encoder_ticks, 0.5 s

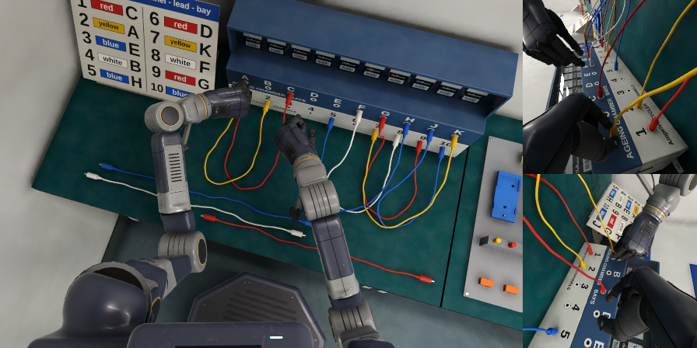R joints -13 20 -20 101 1 -56 -59, 556 25 158, 81 -18 -56, 24 97 4, 13, tips 15 27 124, 15 66 126, 6 43 74, -10 40 66, -22 39 59. L joints -1 28 22 85 46 -79 -126, 620 195 128, 83 -1 -56, -1 100 -4, 0, tips 15 -36 124, 16 -57 126, 6 -45 63, -10 -42 56, -22 -42 51. Torso joints 582. Base. Camera 149 -10 1148, 27 9 -96, 29 -96 -1
1901,2279,1824,3202,2056,1413,1374,13,15,27,124,15,66,126,6,43,74,-10,40,66,-22,39,59,2038,2367,2301,3016,2572,1154,612,0,15,-36,124,16,-57,126,6,-45,63,-10,-42,56,-22,-42,51,582,0,0,2048

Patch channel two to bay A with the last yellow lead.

1901,2281,1825,3198,2057,1415,1375,13,15,26,124,15,67,126,6,43,74,-10,40,66,-21,39,59,2040,2380,2299,3003,2567,1152,617,0,17,-57,117,20,-36,118,6,-45,63,-11,-43,55,-21,-42,51,582,0,0,2048
